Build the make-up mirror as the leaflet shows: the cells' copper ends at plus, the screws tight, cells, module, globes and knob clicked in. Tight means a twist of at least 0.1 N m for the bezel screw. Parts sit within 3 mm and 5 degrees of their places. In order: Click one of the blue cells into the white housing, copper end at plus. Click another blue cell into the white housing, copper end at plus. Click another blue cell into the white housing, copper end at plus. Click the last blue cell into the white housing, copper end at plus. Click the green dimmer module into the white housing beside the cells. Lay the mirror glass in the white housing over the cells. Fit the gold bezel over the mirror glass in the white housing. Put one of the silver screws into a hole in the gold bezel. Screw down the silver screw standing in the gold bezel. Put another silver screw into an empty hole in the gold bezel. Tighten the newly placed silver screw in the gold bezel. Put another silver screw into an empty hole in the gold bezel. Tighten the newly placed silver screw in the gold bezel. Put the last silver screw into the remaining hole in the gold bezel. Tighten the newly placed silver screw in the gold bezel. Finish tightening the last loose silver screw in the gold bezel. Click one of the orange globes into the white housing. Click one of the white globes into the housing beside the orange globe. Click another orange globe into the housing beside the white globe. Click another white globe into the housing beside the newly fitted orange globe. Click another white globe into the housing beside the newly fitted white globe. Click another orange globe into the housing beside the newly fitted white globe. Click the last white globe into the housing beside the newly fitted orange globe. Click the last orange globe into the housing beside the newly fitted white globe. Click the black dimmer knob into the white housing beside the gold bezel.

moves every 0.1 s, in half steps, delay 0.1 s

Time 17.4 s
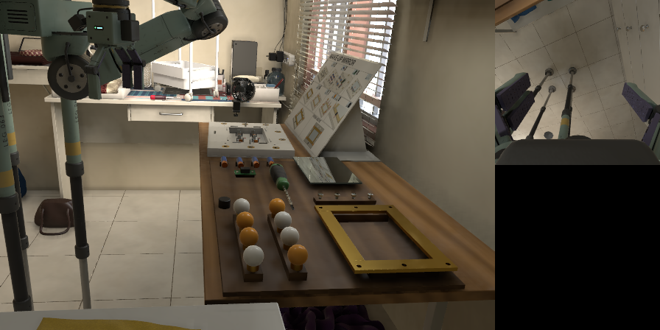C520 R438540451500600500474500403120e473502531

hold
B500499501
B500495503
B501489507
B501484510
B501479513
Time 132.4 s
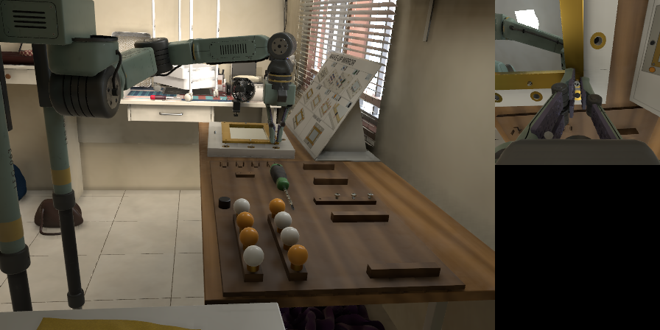C520 R523580536500600500600500492007e435531552

R500502498500618500500
R500502498500618500500
R500502498500620500500
R498502500500620500500e498516502
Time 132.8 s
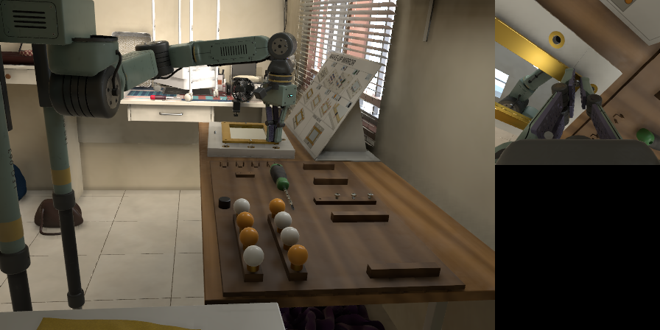C520 R523580536500600500556500417007e436533553

R498502500500612500500
R500502500498568500500
R500502500498524500500
hold
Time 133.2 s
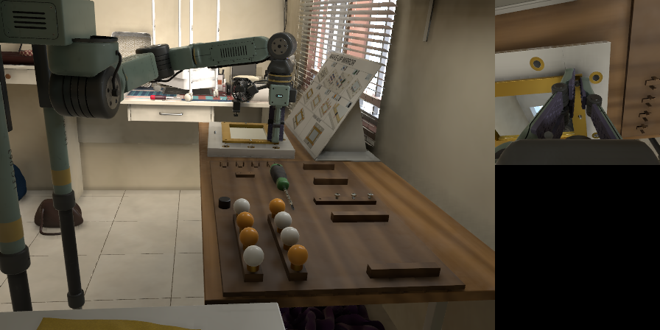C520 R523580536500600500496500400007e436535553

hold
R500502500500500500510
R500502500500500500506
R500502498
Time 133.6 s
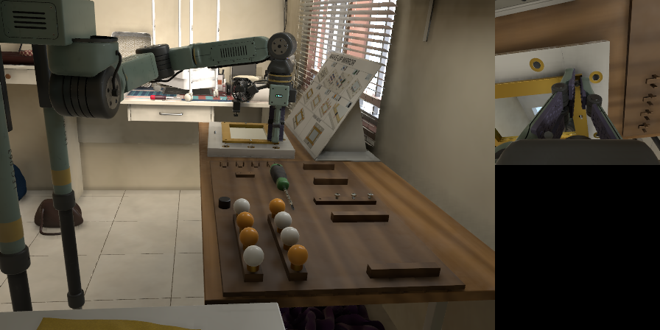C520 R523580536500600500495500400008e436535553

R500502500
R502502502500490498500
R502502502500450498500
R502502502498408500500
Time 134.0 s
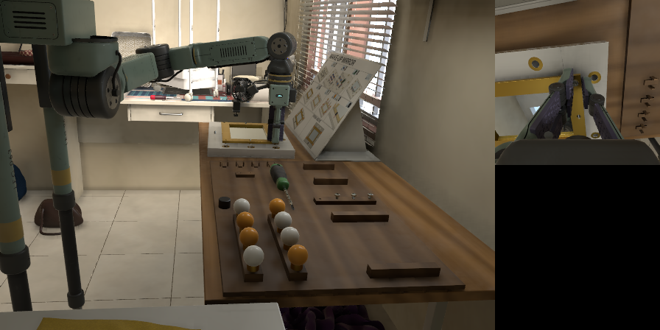C520 R523580535500600500501500400013e436535553

R502502502498388500500
R500500502500384500500
R500498502500382500500
R498496502500388500500e498492500
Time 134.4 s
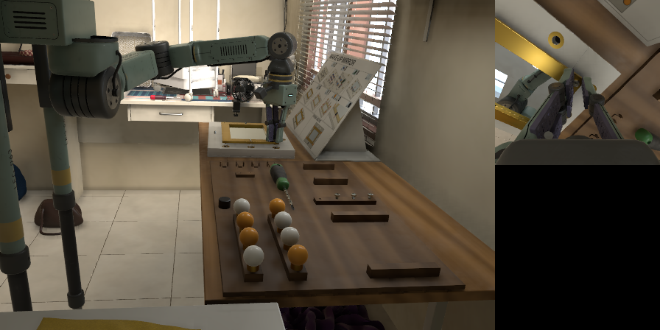C520 R524580536500600500574500432012e436533553

R498496500500430500500
R500498500500476500500
hold
hold
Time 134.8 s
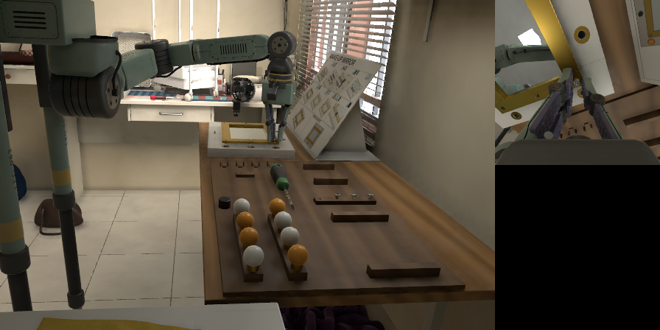C520 R523579536500600500595500469013e436532552

R501470494500500500500
R501444484500498500507e503462494
R503452452500494500500e516458491
R508478418500488500500e524472490
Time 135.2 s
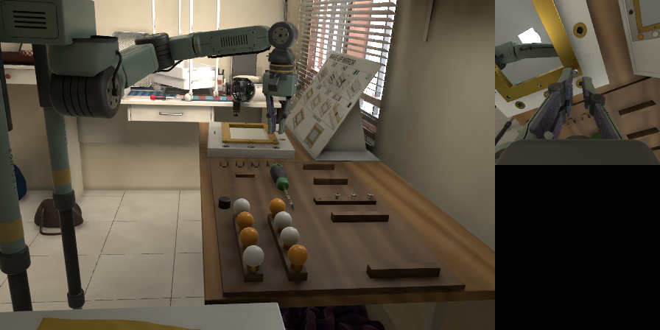C520 R524572533500600500595500470016e436528552

R509494400500486500500
R508498396498486500500
R508498398498486500500
R509500400500486500500
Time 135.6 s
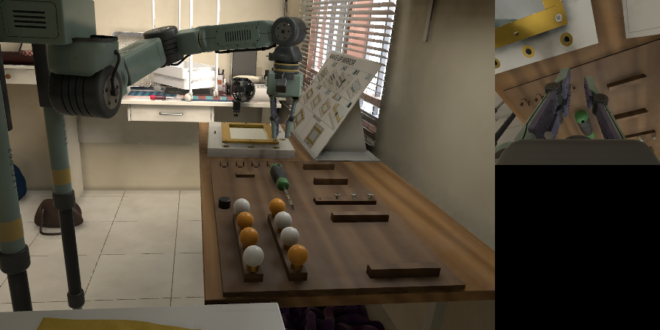C520 R525570512500600500598500480020e443523549

R510502396500486500500
R513500399498486500500
R522500398498486500500
R530500400498486500500
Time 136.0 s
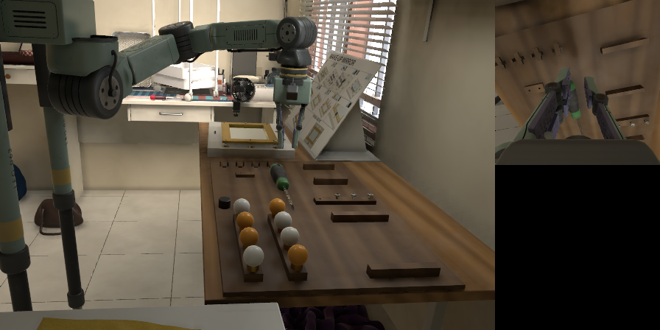C520 R528570490500600500600500491020e455520545

R538500408498486500500
R548500411498486500500
R555500415500486500500
R559500416500486500500
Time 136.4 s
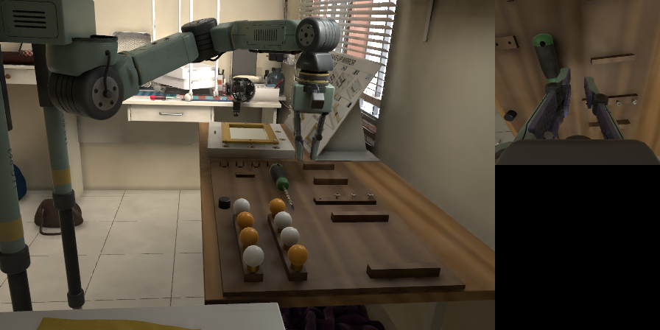C520 R537570469500600500600500502020e471517534

R561502418498486500500
R557508426498488498500
R538524450500492498500
R519538477500496498500
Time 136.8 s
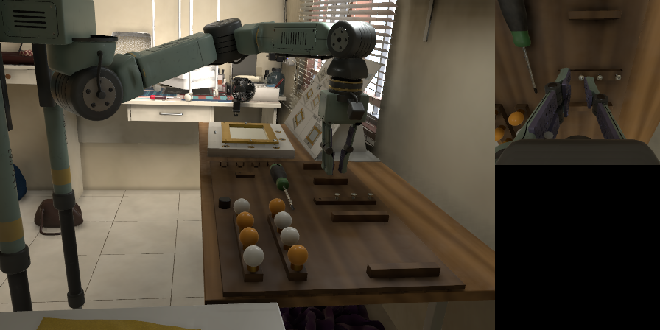C520 R550571452499600500599501511020e487516519

R507530493
hold
hold
hold
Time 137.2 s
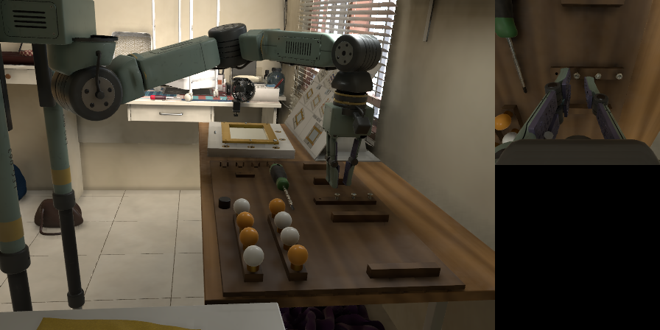C520 R551576451500600500599500512020e490519517

R502518500
R502534500
R500536500
R500524500
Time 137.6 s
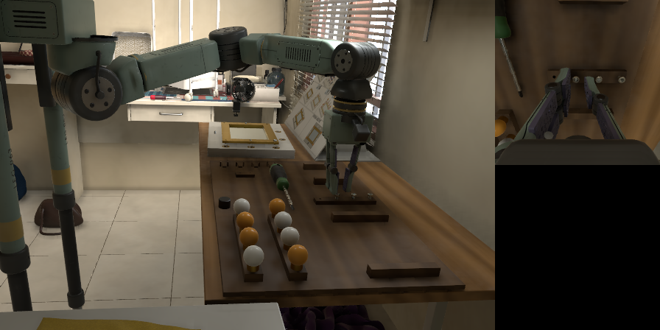C520 R551581451500600500599500512020e490520517

R500512500
hold
hold
R500498500500500500480
hold
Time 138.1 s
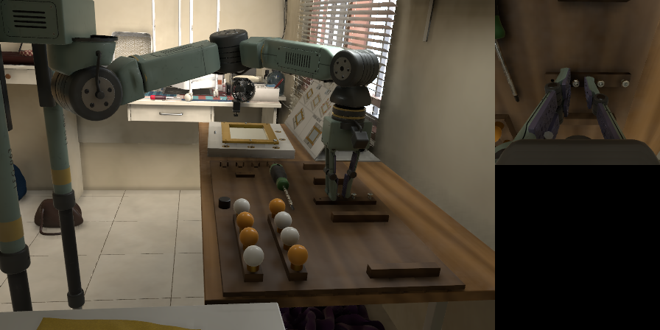C520 R551583451500600500599500512020e490522517

R500500500
hold
hold
hold
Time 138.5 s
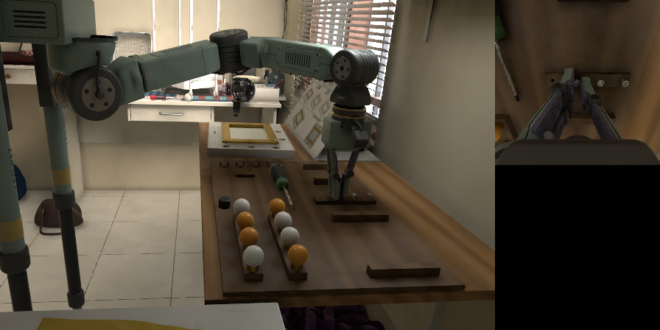C520 R551583451500600500599500512009e490522517

hold
hold
hold
hold
R500468500
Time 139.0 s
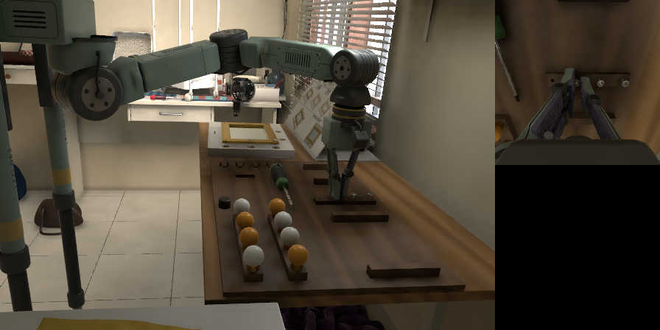C520 R551583451500600500599500512007e490522517

R498438502500498500500
R489436512500486500500
R481452527500470500500
R469476545500454500500
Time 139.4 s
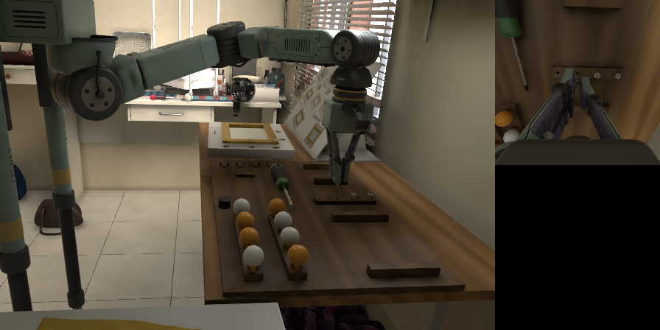C520 R550573452501600500599499517007e488517518

R458490557500440500500
R451500564500432502500
R450500568500428502500
R449500572500426502500
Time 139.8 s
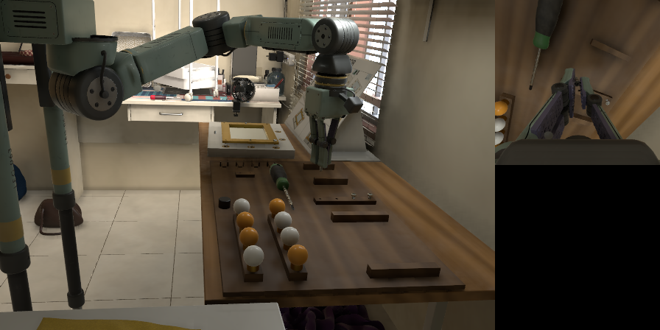C520 R542570463501600500583499555007e478512527

R447500573500424502500e433508552
R451502572500426502500e433518550
R457502573500426502500e431502540
R459500576500426502500
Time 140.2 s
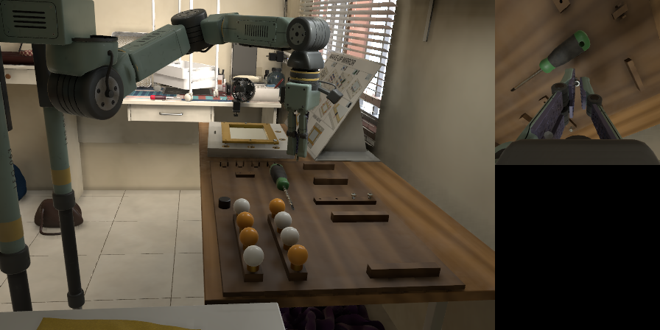C520 R531570479501600500541500591007e462512538

R461498576500426500500e427490529
R463500576500426500500e433512530
R464500581500424502500e433516528
R466502583500424502500e431502519
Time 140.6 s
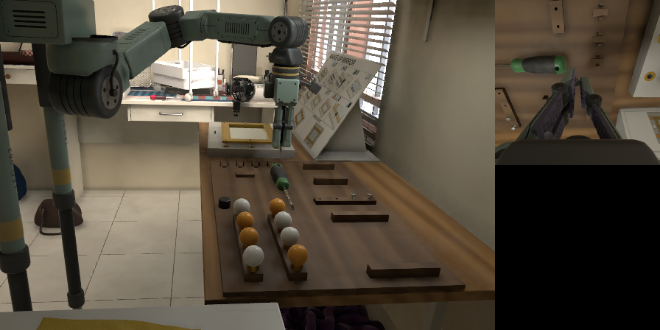C520 R522570495501600500486501599007e446512545

R466500581502426500500e431488511
R466500581502426500500
R466500579500426500500
R466500581500424500500e440498505
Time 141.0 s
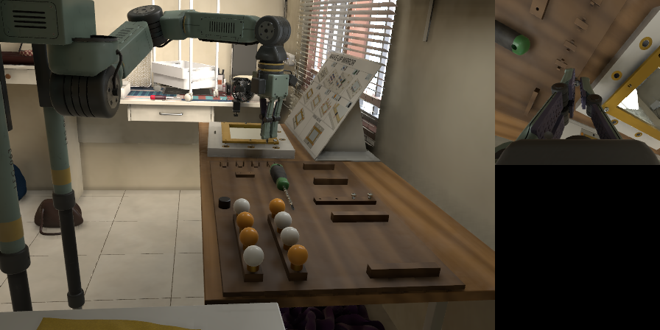C520 R515570513501600500435501576007e431511548

R466500579500426502500e447520510
R466500581500426502500e450516507
R466502581502426500500
R466500581502426500500
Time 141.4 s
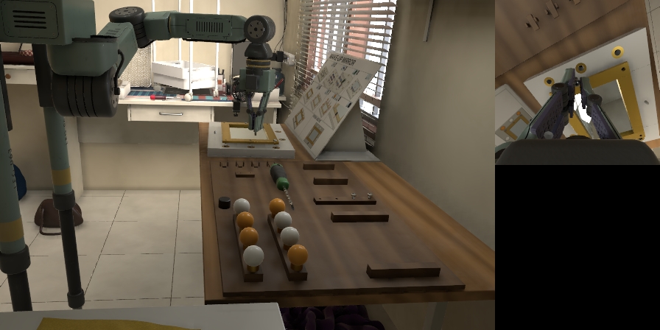C520 R507570530500600499404501529007e419513550

R464500581500424500500
R466500581500424500500
R466500581500426500500
R466500583500426500500e471514501
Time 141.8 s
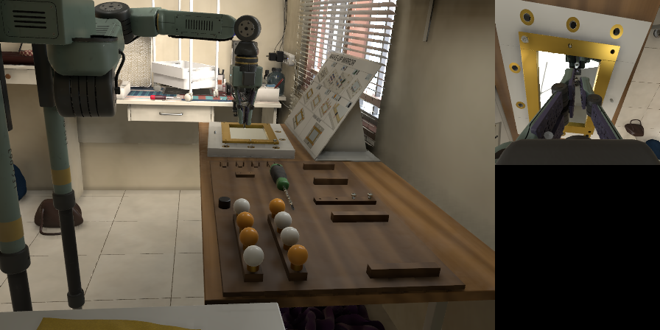C520 R500570548501600499404500473007e409510548

R464500583500424500500e475526505
R466500579502426502500e482512501
R466500579502426502500
R466500579500424500500
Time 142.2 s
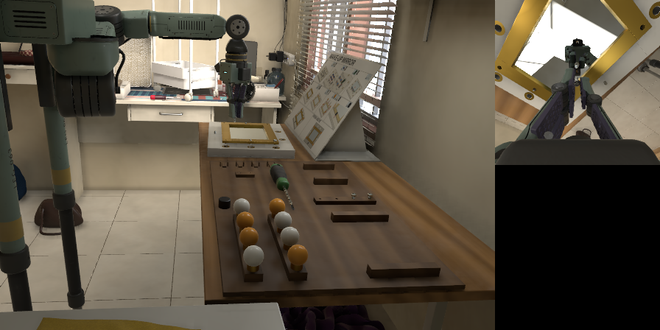C520 R492570566500600499433500425007e403513548

R467504575500430500500
R475516556502448500500
R485526538502466500500
R495518517502486500500
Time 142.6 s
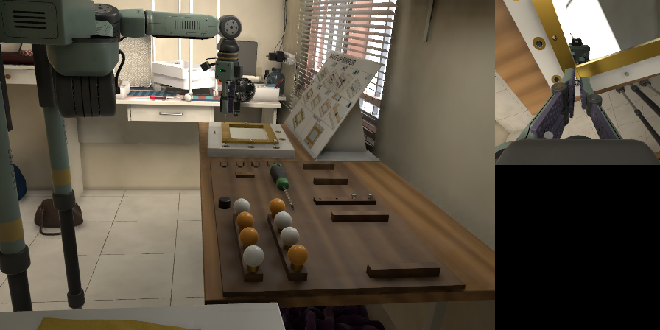C520 R485572581500600499478499402007e402512548

R499506504
hold
R500500498500500500500
R500502500
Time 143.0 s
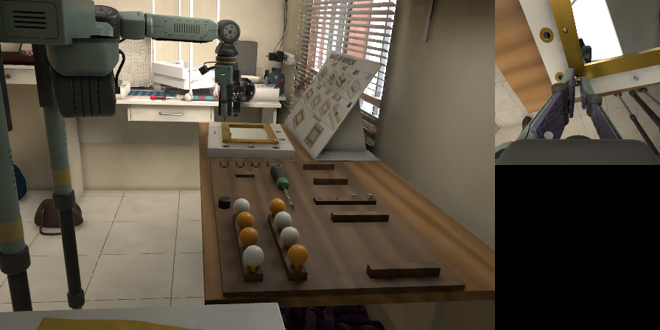C520 R485574583500600500484500401007e402513548

R500508500
R500516500
R500518498
R500516498
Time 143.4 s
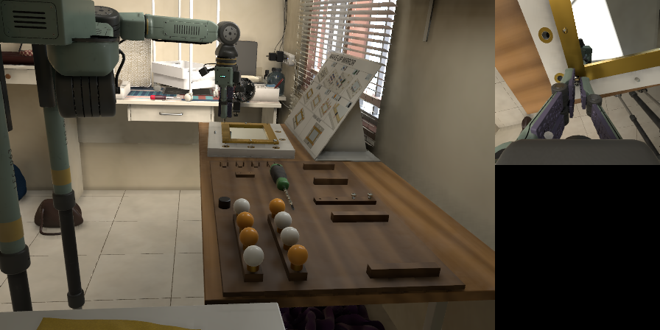C520 R485576583500600500484500401007e401514548

R500522500
R500526500
R500528500
hold
hold
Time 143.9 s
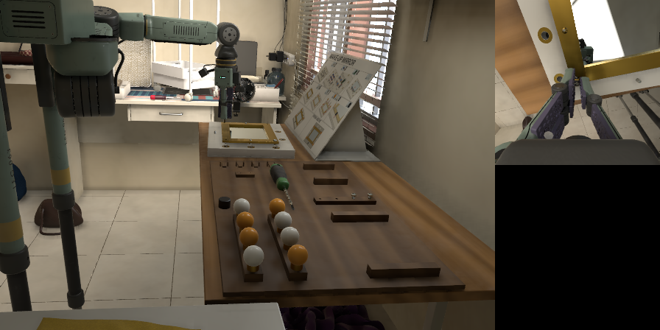C520 R485576583500600501484501401007e401514548

R500520500
R500510500
R500502500
R500494500
R500494500
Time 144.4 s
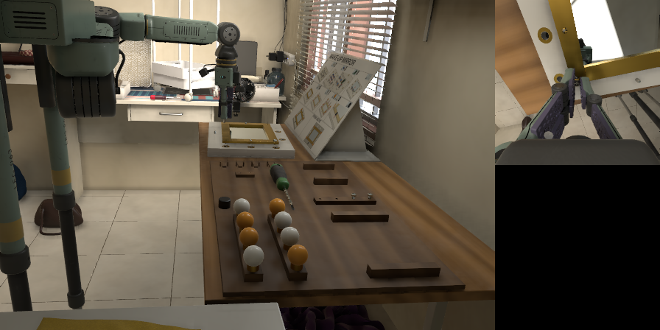C520 R485576583500600500484500401007e401513548

hold
hold
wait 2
R500504498
R501508496
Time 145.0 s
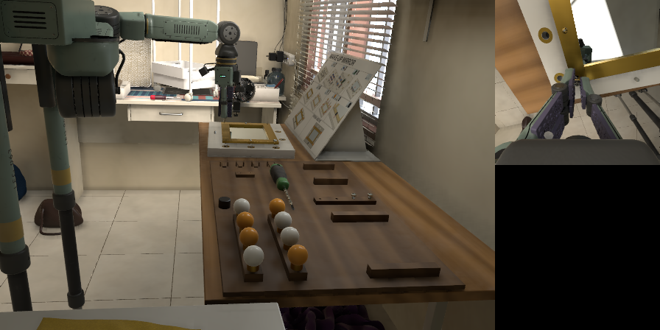C520 R485575583500600500484500401007e401513548

R500508498
R500508500
R500510500
R500512500
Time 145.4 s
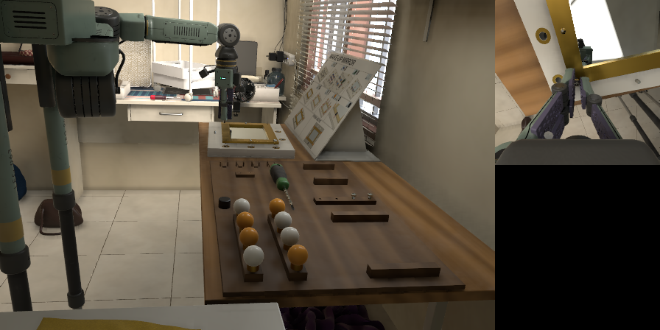C520 R485577583500600500484500401007e401514548

R500512500
R500510500
R500508500
R500506500502500500500
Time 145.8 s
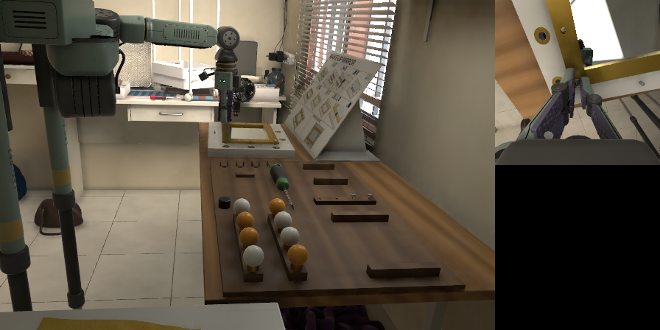C520 R485579583500600499484500401007e401515548

hold
hold
R500506500500548500500
R500506500500596500500
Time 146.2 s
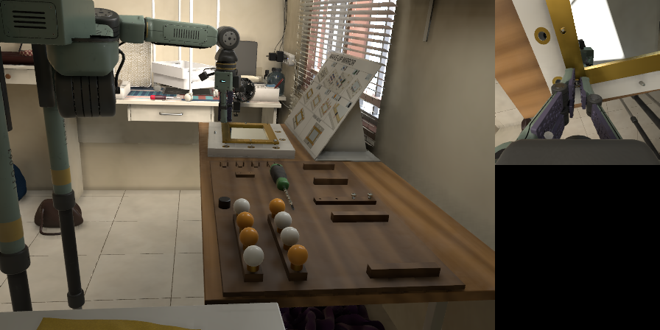C520 R485579583500600500480500402007e401515548

R500506502502614500500
R500506502502614500500e497528507
R500506502500614500500
R500506502500616500500
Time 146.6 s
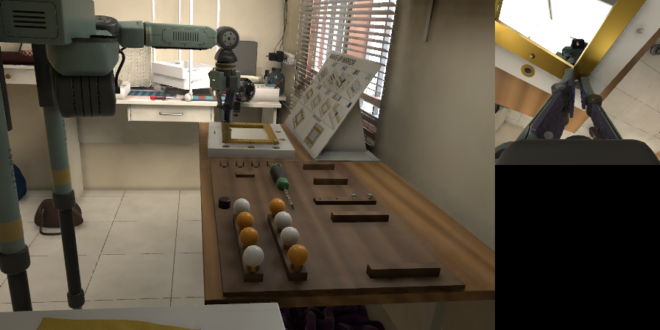C520 R484579583500600500414500449007e400519549

R500506502502614500500
R500506502502614500500
R502506502500618500500
R502506502500618502500
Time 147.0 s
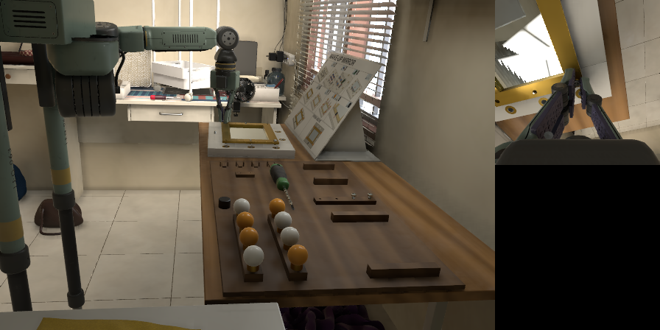C520 R484579583501600500405501531007e400523550

R502506502502616500500
R502506502502616500500
R502506502502614500500
R502506502500616500500
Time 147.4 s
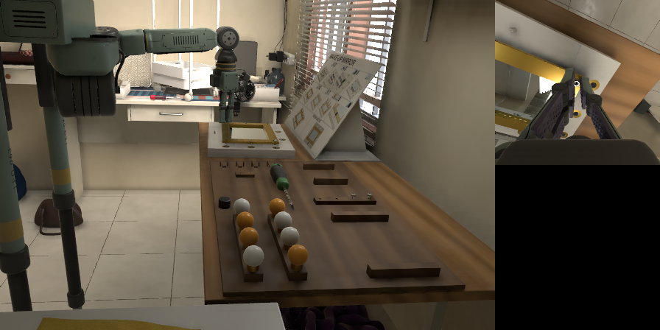C520 R485579584500600500462500593007e400526551

R502506502500616500500
R502506502502616500500
R502506500502616500500e502518502
R502506500502614500500
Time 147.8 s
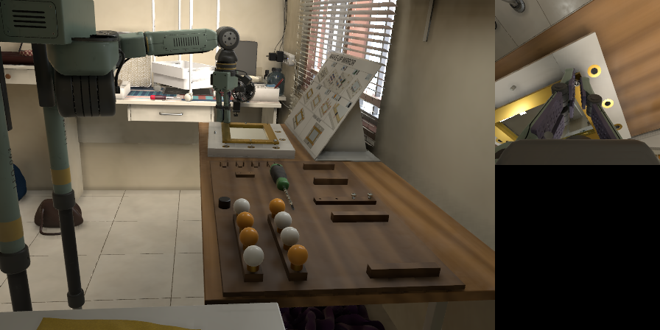C520 R485579584501600500545500589007e401528551

R502506500500616500500
R502506500502618502500
R502506500502616500500
R502506500500618500500
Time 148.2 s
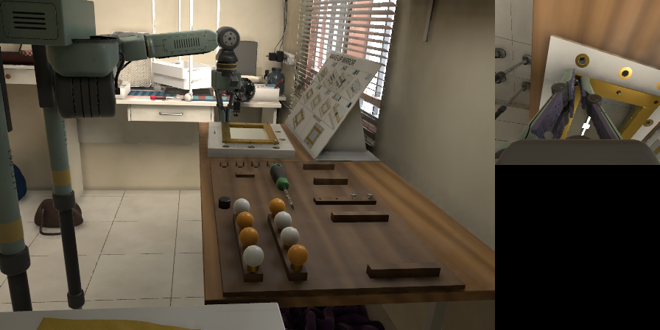C520 R485579583500600500597500525007e401531552

R502506500500618500500
R500506500500618500500
R500506500500618500500
R500506500502608500500
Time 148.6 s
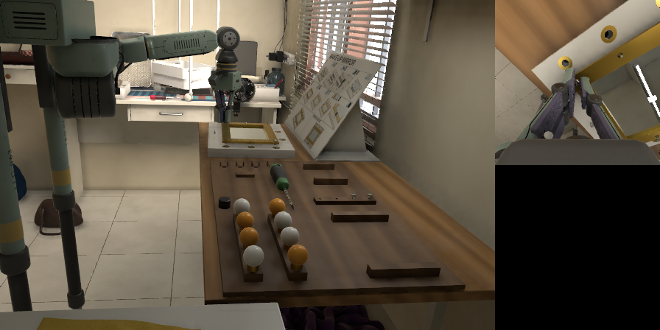C520 R485579583500600500582500442007e401532552

R500506500502568500500
R502506500500524500500
hold
hold
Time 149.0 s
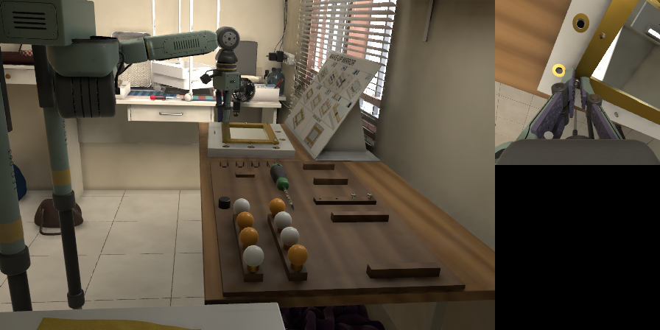C520 R485579583500600500552500415007e401533552

R502504500500500500510
R502504500500492500506
R502504502500452500500
R502504502500408500500
R502502502500386500500
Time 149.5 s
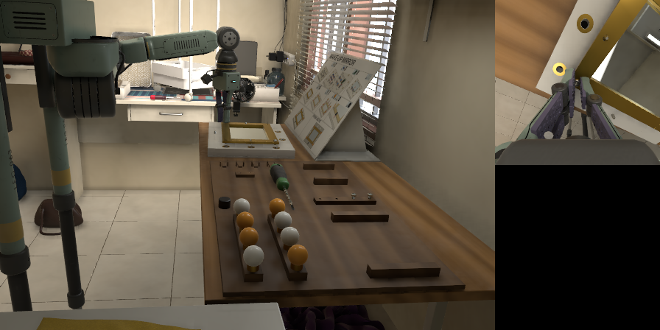C520 R485579583500600500564500423007e401533552

R499502504500380500500e498498500
R497502504500382500500
R497502504500382500500
R498502502500382500500
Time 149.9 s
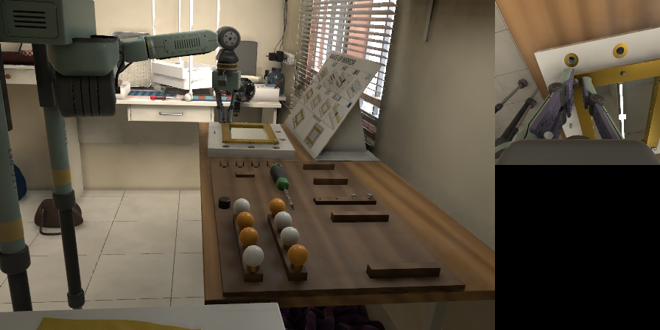C520 R485579583500600500600500499012e402531552

R498502502500380500500
R498502502498382500500
R498502502498380500500
R498502500500378500500
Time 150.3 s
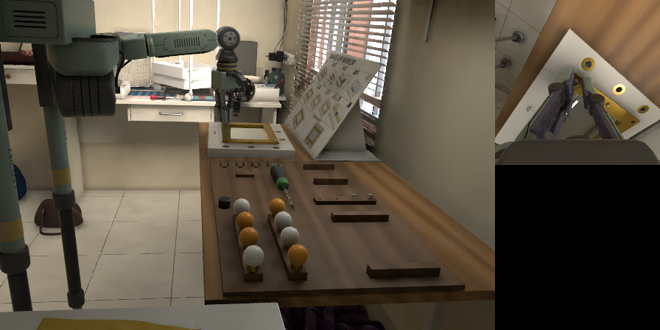C520 R485579584500600500565500576012e401529552

R498502500500382500500
R498504500500382500500e500496500
R498504498500382500500
R500504498498384500500
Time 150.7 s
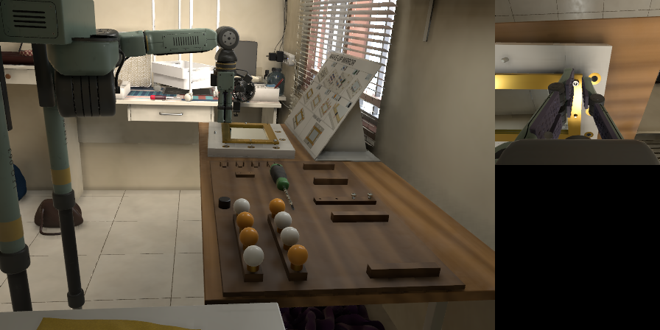C520 R485579584500600500481500598013e401527551

R500504498498382500500
R500504498500382500500
R502504498500384500500
R502504498498380500500
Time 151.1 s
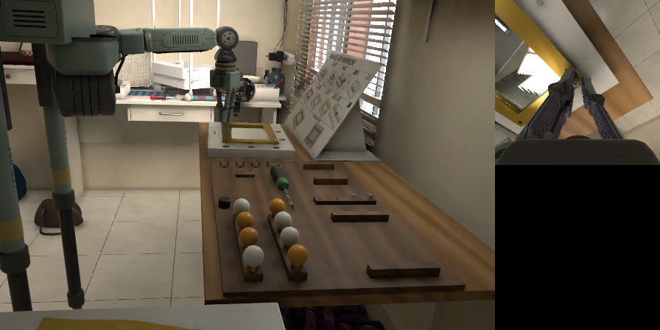C520 R484579583500600500413500548012e400524551

R502504500498382500500
R502502500500384500500
R502502500500384500500
R502502500500380500500
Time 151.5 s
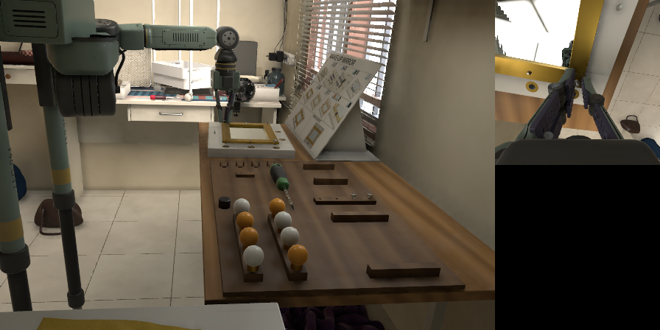C520 R484579583500600500407500463012e400520550

R502502500500380500500
R502504500500382500500
R500504500500390500487e505486497
R500504500500432502500
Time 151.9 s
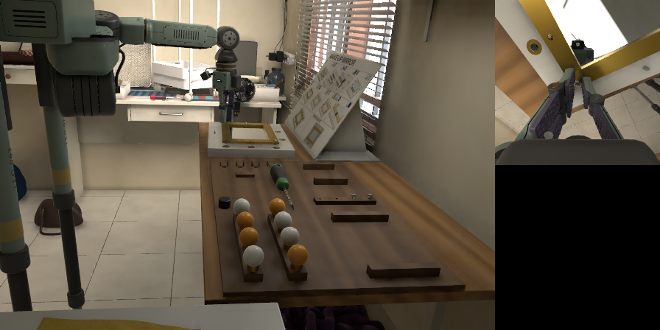C520 R485579583501600500471500404012e401515549

R498504500500474502500
R498504500500496500500
hold
hold
